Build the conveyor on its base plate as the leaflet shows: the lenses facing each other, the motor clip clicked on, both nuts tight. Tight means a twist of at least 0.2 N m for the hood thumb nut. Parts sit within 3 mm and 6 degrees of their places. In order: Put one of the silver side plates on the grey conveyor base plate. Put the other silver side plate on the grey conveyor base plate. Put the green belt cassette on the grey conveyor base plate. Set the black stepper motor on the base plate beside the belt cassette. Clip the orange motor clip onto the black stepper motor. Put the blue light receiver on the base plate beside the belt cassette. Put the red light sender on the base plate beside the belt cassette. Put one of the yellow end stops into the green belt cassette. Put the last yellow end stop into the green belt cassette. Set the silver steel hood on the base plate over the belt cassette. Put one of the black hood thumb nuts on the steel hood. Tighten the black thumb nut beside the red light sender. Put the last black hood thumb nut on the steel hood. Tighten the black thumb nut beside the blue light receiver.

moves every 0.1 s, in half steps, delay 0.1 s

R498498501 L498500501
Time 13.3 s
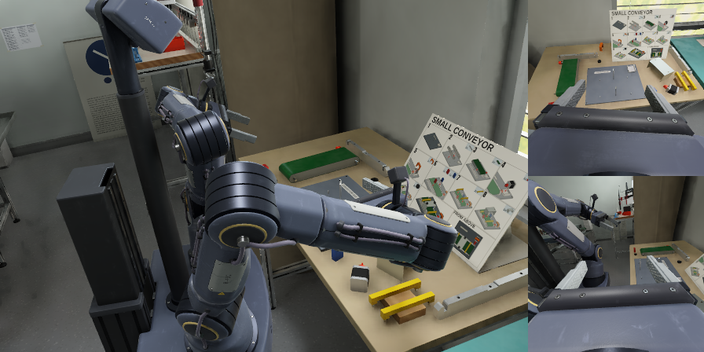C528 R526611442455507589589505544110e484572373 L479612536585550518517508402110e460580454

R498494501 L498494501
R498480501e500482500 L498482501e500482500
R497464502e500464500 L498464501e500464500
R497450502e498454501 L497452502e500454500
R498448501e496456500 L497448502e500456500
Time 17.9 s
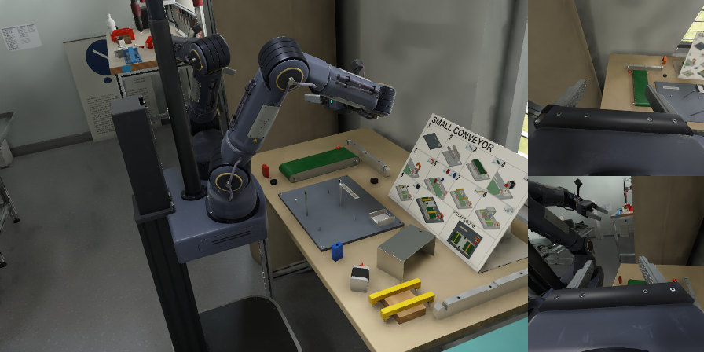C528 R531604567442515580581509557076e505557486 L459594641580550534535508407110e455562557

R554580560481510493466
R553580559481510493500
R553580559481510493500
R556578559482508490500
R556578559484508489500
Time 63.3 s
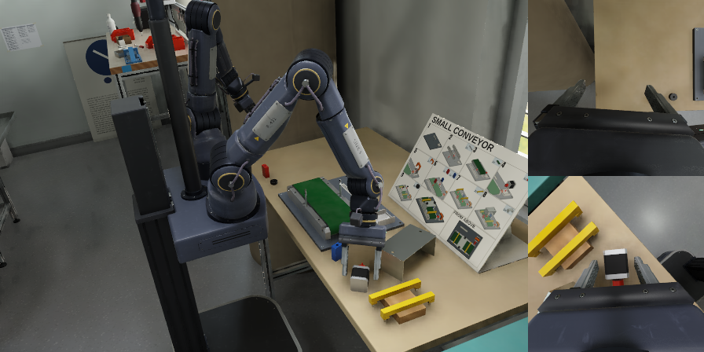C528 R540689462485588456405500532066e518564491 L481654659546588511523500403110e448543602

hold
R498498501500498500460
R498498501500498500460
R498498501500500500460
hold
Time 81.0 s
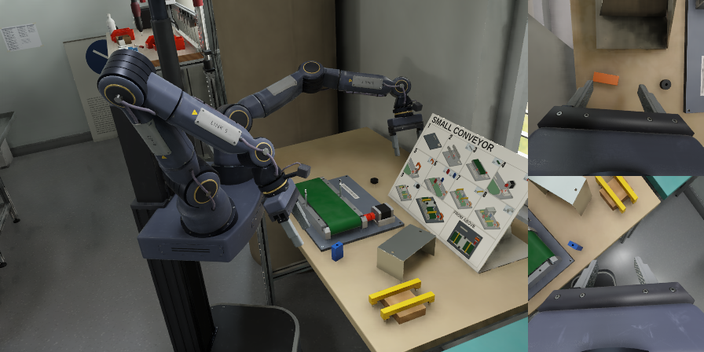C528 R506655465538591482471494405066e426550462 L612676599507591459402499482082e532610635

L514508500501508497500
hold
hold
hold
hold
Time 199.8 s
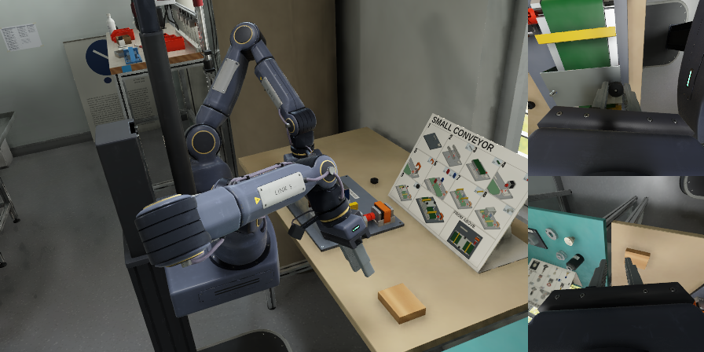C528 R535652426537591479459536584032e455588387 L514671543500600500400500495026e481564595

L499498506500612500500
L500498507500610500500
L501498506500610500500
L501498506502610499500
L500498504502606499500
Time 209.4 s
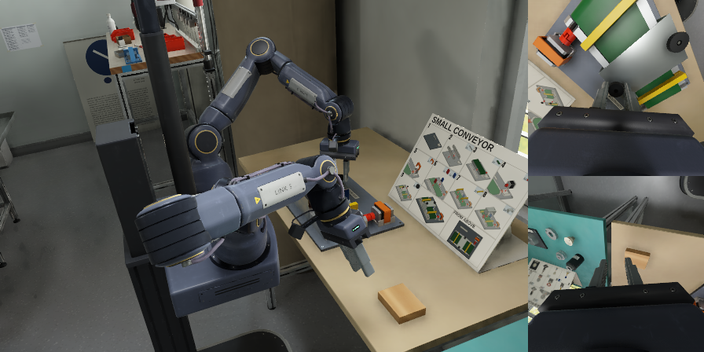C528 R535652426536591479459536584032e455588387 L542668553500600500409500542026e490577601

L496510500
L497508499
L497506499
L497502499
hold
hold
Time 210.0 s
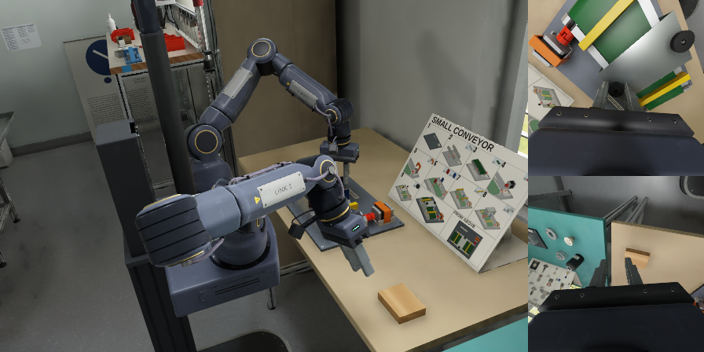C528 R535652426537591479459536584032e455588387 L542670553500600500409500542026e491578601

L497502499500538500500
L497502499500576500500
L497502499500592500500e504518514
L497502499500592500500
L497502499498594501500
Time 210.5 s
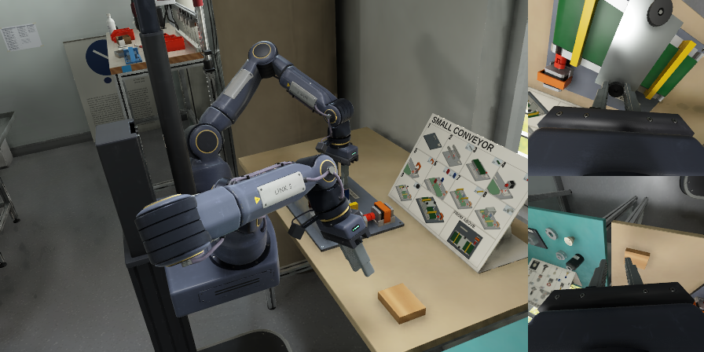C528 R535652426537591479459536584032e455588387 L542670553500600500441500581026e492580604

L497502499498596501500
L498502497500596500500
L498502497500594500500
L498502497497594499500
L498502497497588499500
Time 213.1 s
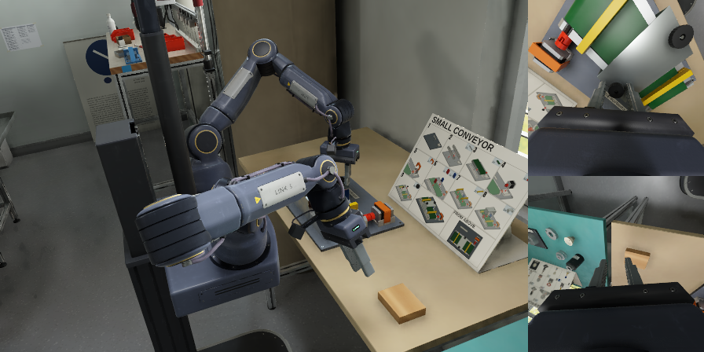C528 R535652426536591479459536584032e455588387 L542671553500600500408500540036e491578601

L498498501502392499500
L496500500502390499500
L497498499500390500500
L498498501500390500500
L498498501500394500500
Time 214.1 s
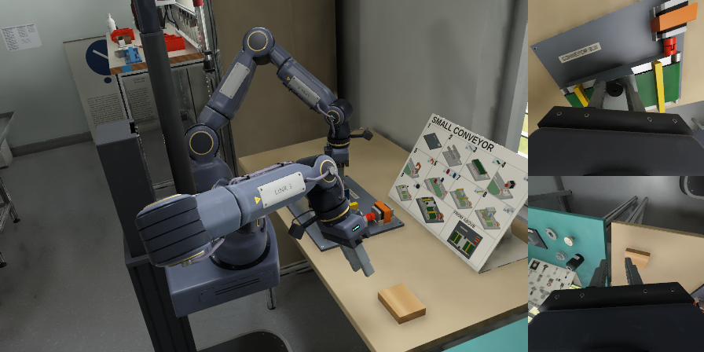C528 R535652426536591479459536584032e455588387 L542671552500600499504500400036e489566588

L497500502501392502500
L498498501500390500500e499490479
L498498501500392500500e499496491
R497498502 L497498502500390500500e500498496
L498498501500390500500e500500500
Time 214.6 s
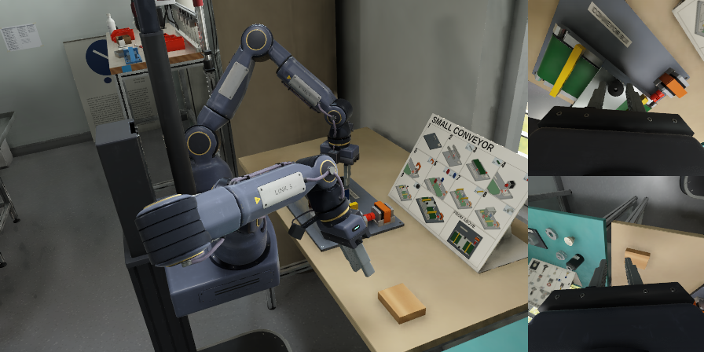C528 R535652426536591479459536584032e455588387 L542671552500600499586500449036e489563581

L498498501500414500500
L498500501500458500500
hold
hold
L496498500500502500464
hold
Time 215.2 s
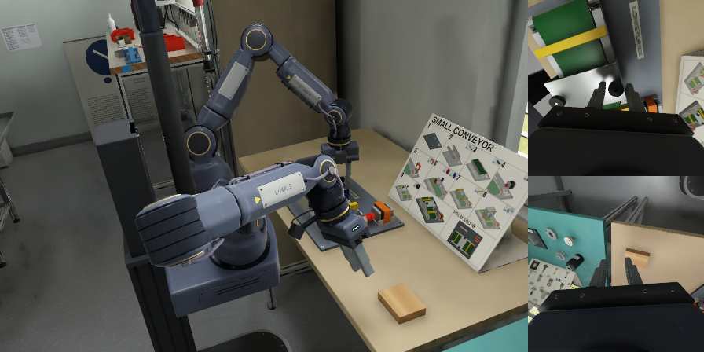C528 R535652426536591479459536584032e455588387 L542671553500600499600500496036e488562580

hold
L498500501
hold
hold
L497500502501524502500
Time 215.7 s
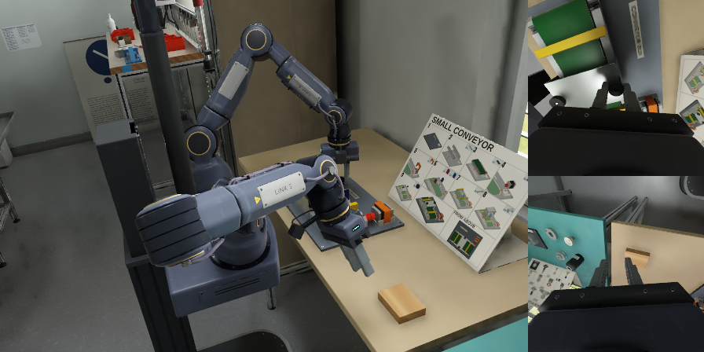C528 R535652426536591479459536584032e455588387 L542671552500600499600500495026e488562581

L497500502500566500500
L497500502500598500500
L497500502500608500500
L498500501500608500500
L498500501500608500500
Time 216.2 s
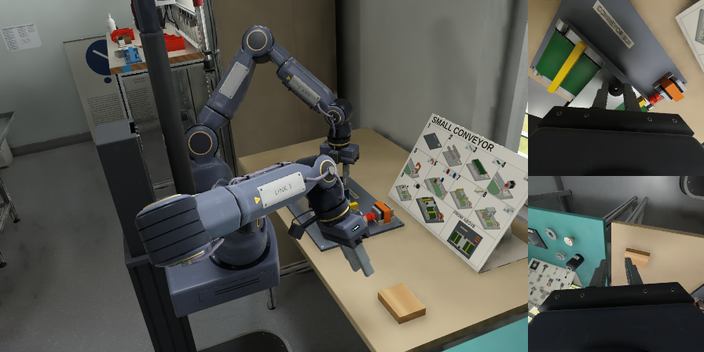C528 R535652426537591479459536584032e455588387 L542671553500600500573500431026e489566587

L498500501499612498500
L499500498499610498500
L499500498497610499500
L499500498497610499500
L499500498497610499500
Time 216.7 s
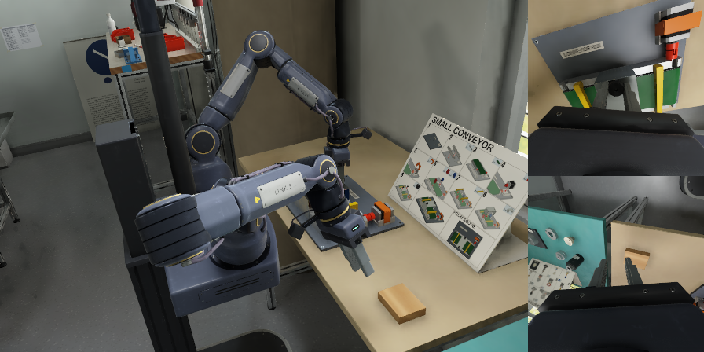C528 R535652426537591479459536584032e455588387 L542671553500600500491500400026e490571594

L500500496498608501500
L500500496498610501500
L499500494497610499500
L499500494497608499500
L497500495497610499500
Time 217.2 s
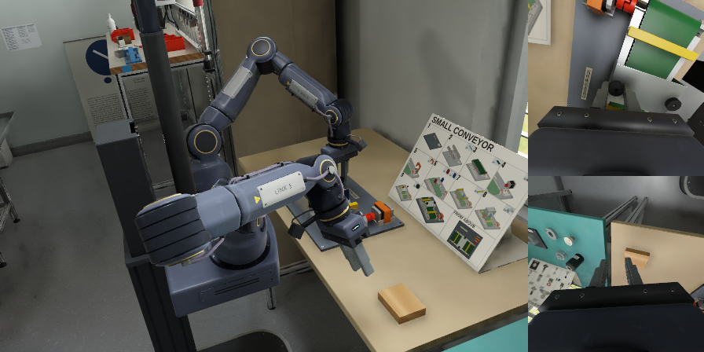C528 R535652427537591479459536584032e455588387 L542671553500600501411500455026e491577601

L496498493496612500500
L496498493498610501500
L496498493498610501500
L494498494498610501500
L494498494498610501500
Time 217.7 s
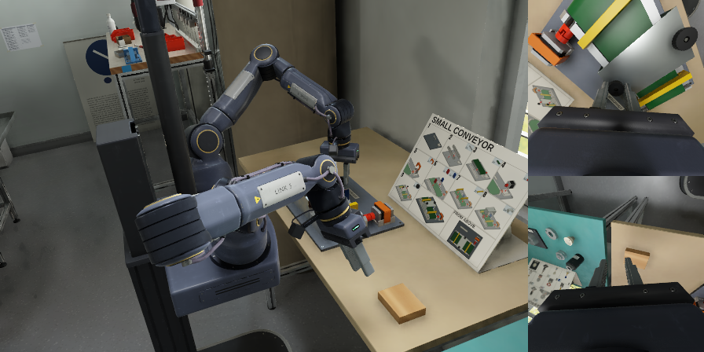C528 R535652426536591479459536584032e455588387 L543671553500600501414500551026e492584606

L494498494498610501500
L492498495498608501500
L492498495499610503500
L492498495499608503500
L492498495499612503500
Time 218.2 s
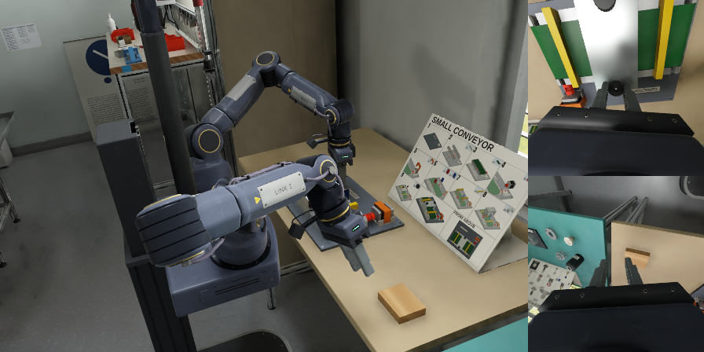C528 R535652426536591479459536584032e455588387 L543671553501600500497500600026e493590610

L492498498499584503500
L492498498498544501500
hold
L492498498499502503500
hold
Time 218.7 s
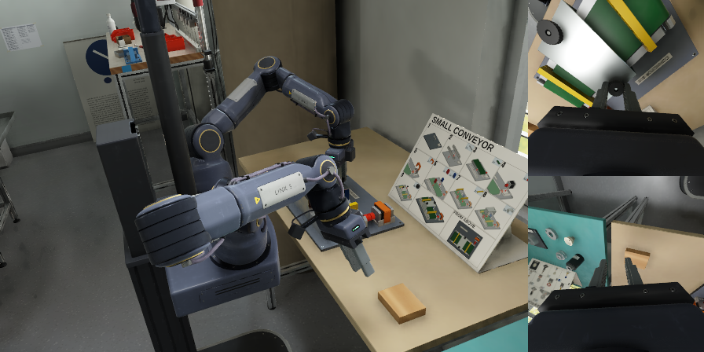C528 R535652426536591479459536584032e455588387 L543671553501600500554499584026e494594612

hold
L492498498499498503510
hold
hold
hold
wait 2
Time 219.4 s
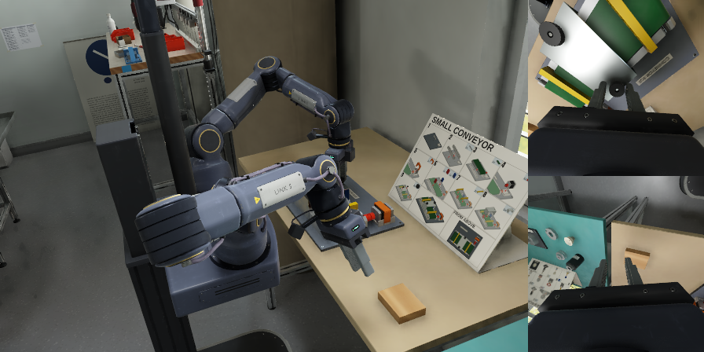C528 R535652426537591479459536584032e455588387 L542671553500600500554500584036e494594612

L498500501500476500500
L498500501500434500500e498492497
L498498501500402500500
L498498501500392500500
L498498501500390500500
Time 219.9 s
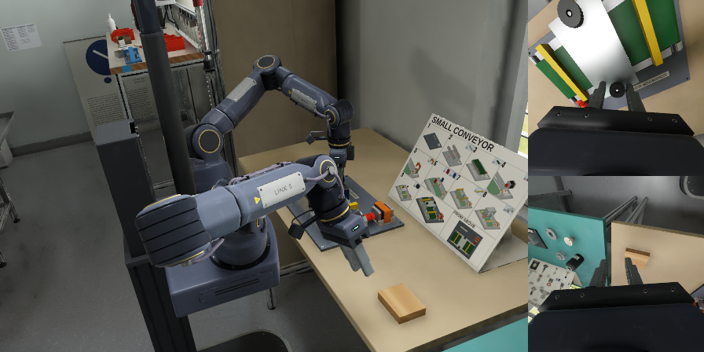C528 R535652426536591479459536584032e455589387 L542671553500600500516500599036e494592611

L497500499500388500500
L498498501500390500500
L498498501500392500500
L498498501500392500500
L497498499500388500500
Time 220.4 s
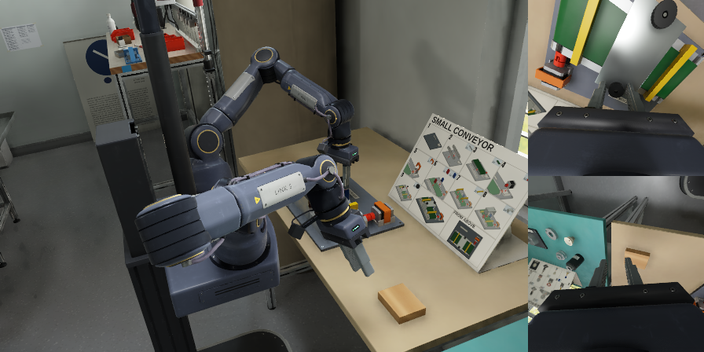C528 R535652426536591479459536584032e455588387 L542671553500600500419500558036e492584606

L497498499500390500500
L496498500500392500500
L497498502500392500500
L497498502500390500500
L498498501502390499500
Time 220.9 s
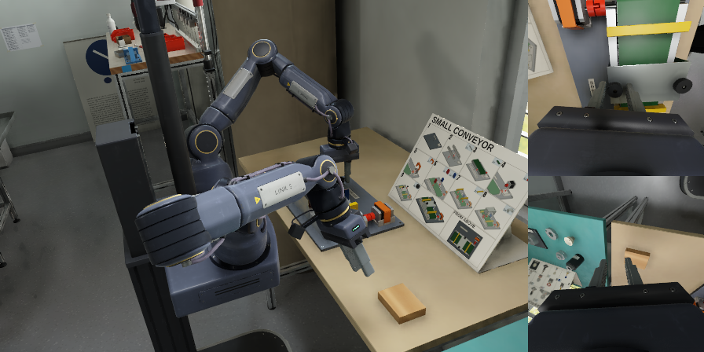C528 R535652426536591479459536584032e455588387 L542671552500600500404499472036e491578601

L497498499500392500500
L498498501500392500500
L498500501500392500500
L497498499500392500500
L496498500501390502500
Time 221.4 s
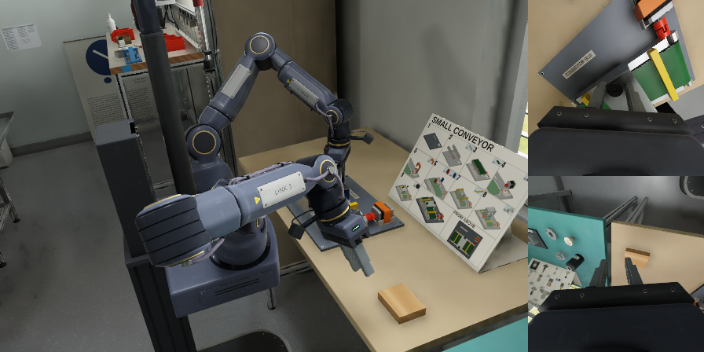C528 R535652426536591479459536584032e455588387 L542671553500600500473500404036e490572595

L498498501501390502500
L498498501502390499500
L498498501502392499500
L497498502500392500500
L498500501500390500500
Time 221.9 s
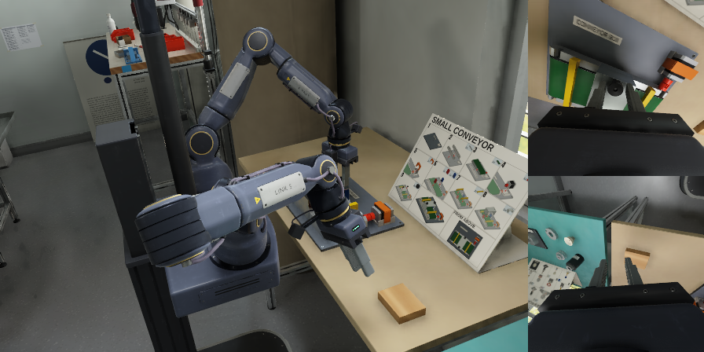C528 R535652426536591479459536584032e455588387 L542671552500600500567500425036e489566587

L496500500500390500500
L498498501500412500500
L498498501500458500500
L498498501
hold
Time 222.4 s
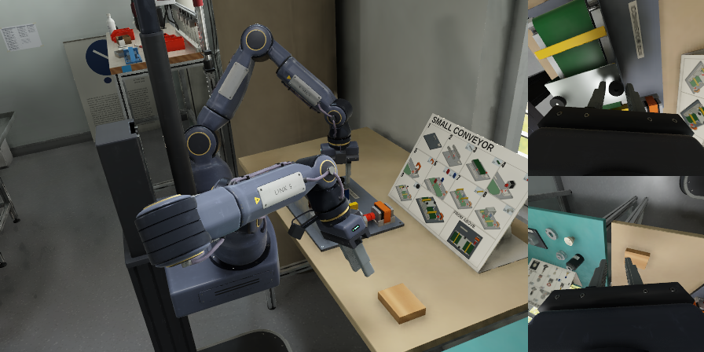C528 R535652426536591479459536584032e455588387 L542671552500600500600500496036e488563581

L497498502500500500464
hold
hold
hold
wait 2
L496500500500526500500
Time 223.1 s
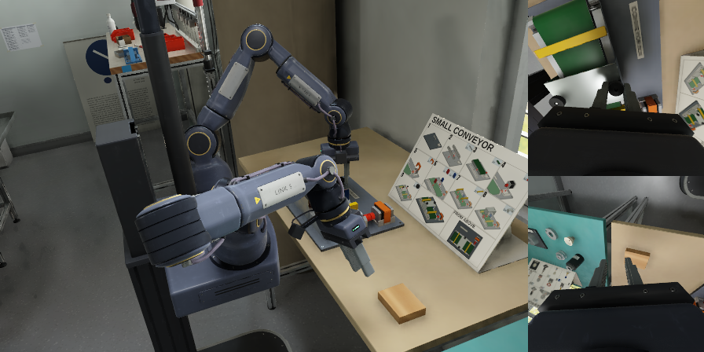C528 R535652426536591479459536584032e455588387 L542671553500600500600500496026e488563581

L496500500500568500500
L496500500500598500500
L496500500500608500500
L497500499500610500500
L497500499500610500500
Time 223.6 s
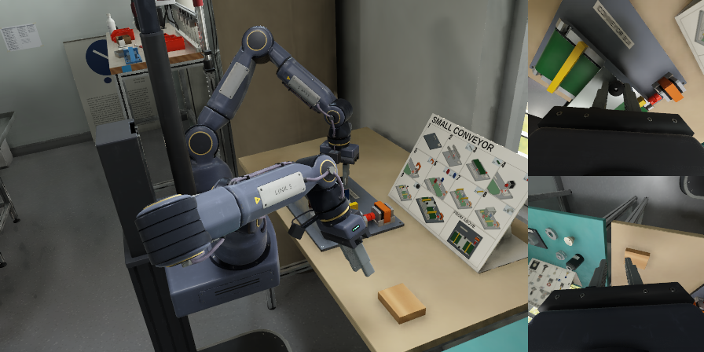C528 R535652426536591479459536584032e455588387 L542671553500600500579500439026e489565586

L497500499500612500500
L497500499500610500500
L499500498500608500500
L499500498498610501500
L498500497498612501500
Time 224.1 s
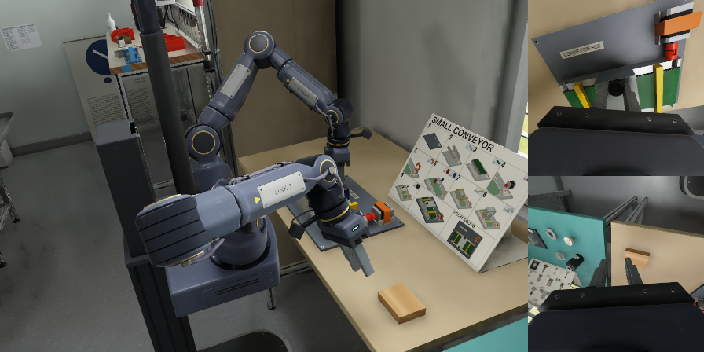C528 R535652426537591479459536584032e455588387 L542671553500600500491500400026e490571594

L498500497499610498500
L498500497497612499500
L497498495498608501500
L497498495497608499500
L497498495498610501500
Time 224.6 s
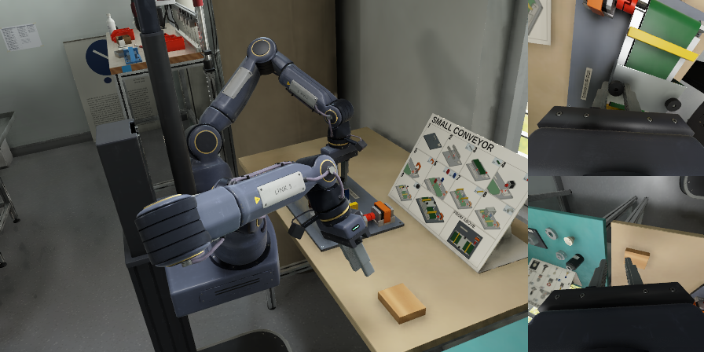C528 R535652426537591479459536584032e455589387 L542671553500600501411500455026e491577601

L497498495498608501500
L496498493498608501500
L496498493498612501500
L494498494497608502500
L494498494497612502500
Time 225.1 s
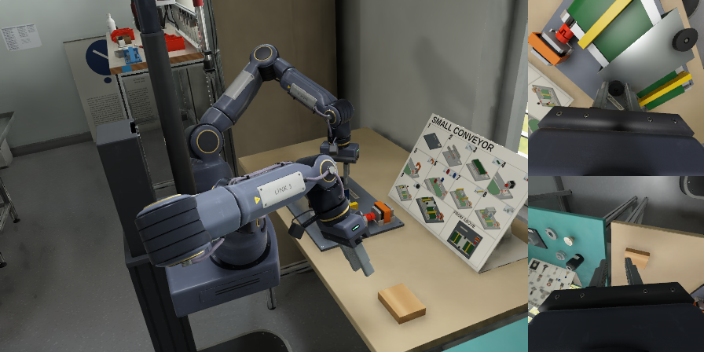C528 R535652426536591479459536584032e455589387 L542671553501600501414500551026e492584606

L494498494498610501500
L492498495498608501500
L492498495498610501500
L492498495498610501500
L493498497499612503500
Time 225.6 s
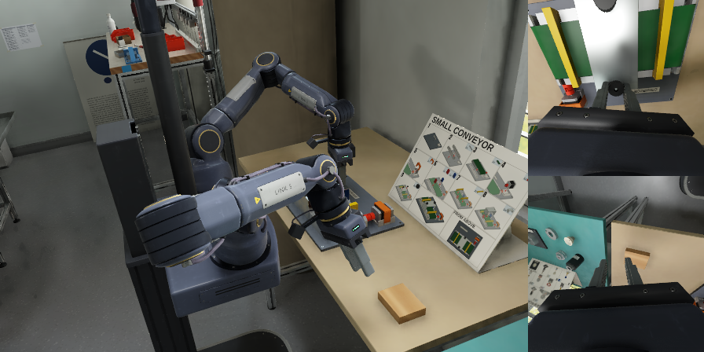C528 R535652426536591479459536584032e455589387 L543671553501600500496500600026e493591610

L493498497499584503500
L493498497498544501500
hold
hold
L494498499500500500510
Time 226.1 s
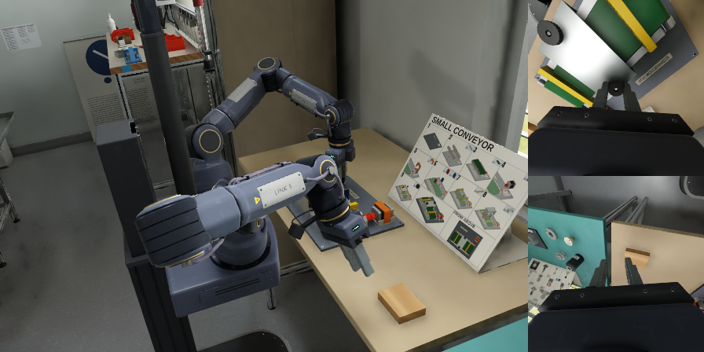C528 R535652426536591479459536584032e455589387 L543671553500600500554500584026e494595612

hold
hold
L493498500499498503500
hold
L497498499500498500500
L500500500500492500500
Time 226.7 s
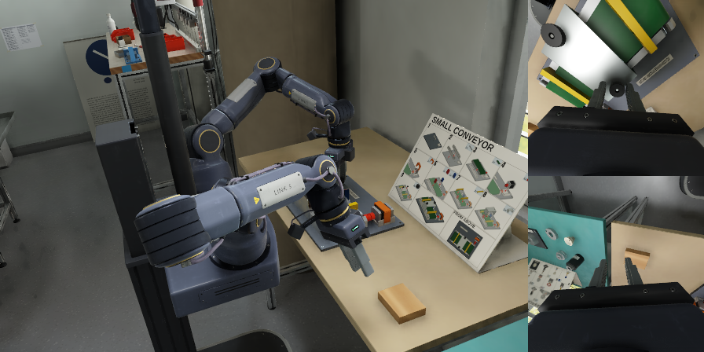C528 R535652426537591479459536584032e455589387 L542671553499600500554501584036e494595612

L498500501500456500500
L498500501500416500500
L497498499502398499500e497480492
L497498499502394499500
L498498501500394500500
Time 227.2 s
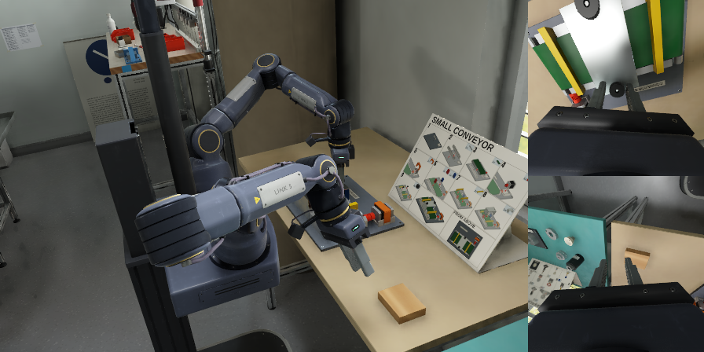C528 R535652426537591479459536584032e455588387 L542671552500600500497500600036e494592610

L498498501500392500500
L498498501500394500500
L497498499500392500500
L498498501500394500500
L498498501500392500500
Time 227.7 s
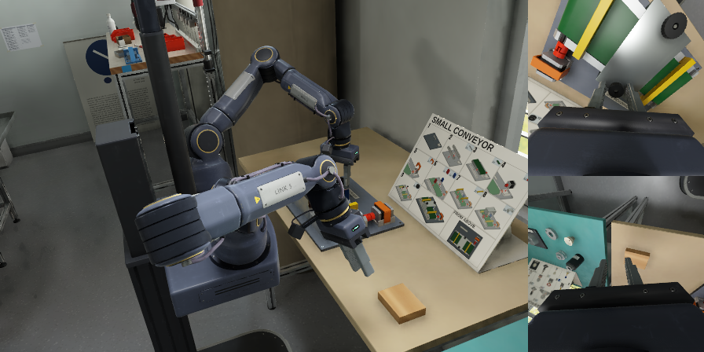C528 R535652426536591479459536584032e455588387 L542671552499600500410499544036e492584606

L498498501500394500500
L497498502500394500500
L496498500500394500500
L496498500500392500500
L498498501502394499500
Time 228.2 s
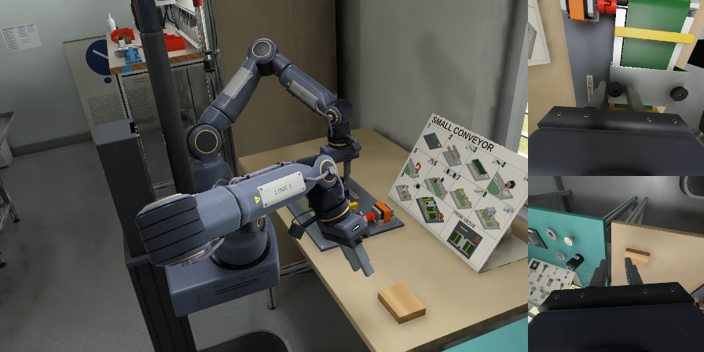C528 R535652426536591479459536584032e455588387 L542671552499600500409499459036e491578601

L498498501502392499500
L497500499500396500500
L498500501500394500500
L498498501500394500500
L498498501500394500500
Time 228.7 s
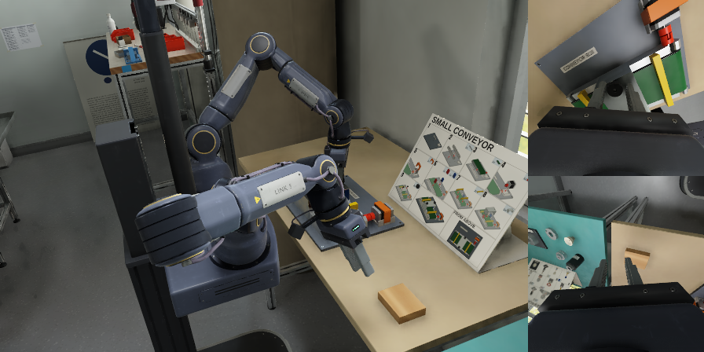C528 R535652426536591479459536584032e455588387 L542671553500600500484500401036e490572595

L496498500500394500500
L497498502500392500500
L498498501502396499500
L498498501501400502500
L497498499500436500500
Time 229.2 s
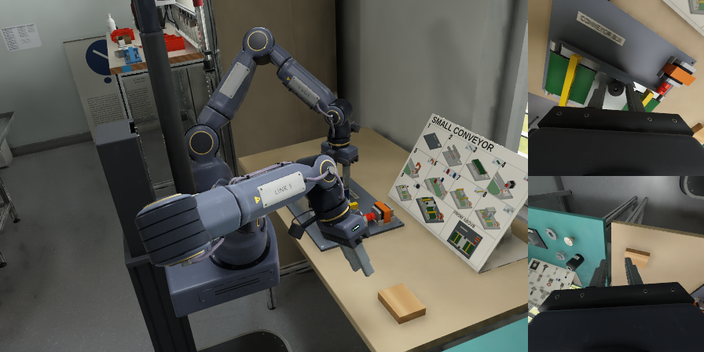C528 R535652426536591479459536584032e455588387 L542671552500600500573500431036e489566588

L498498501500478500500
hold
L497500502500500500464
hold
hold
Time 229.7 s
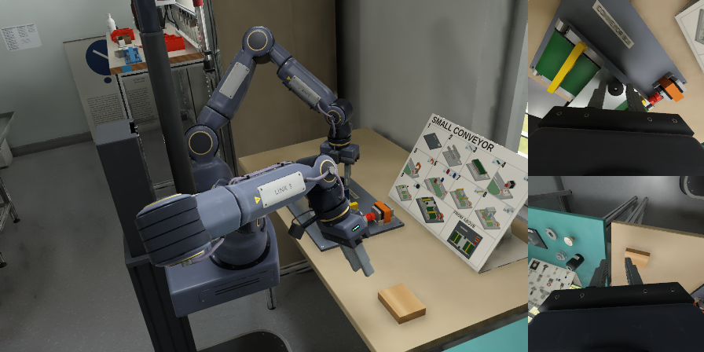C528 R535652426536591479459536584032e455588387 L542671553500600500584500446036e489565586

hold
hold
hold
L498498501500508500500
L497498499500544500500
L497498499500584500500
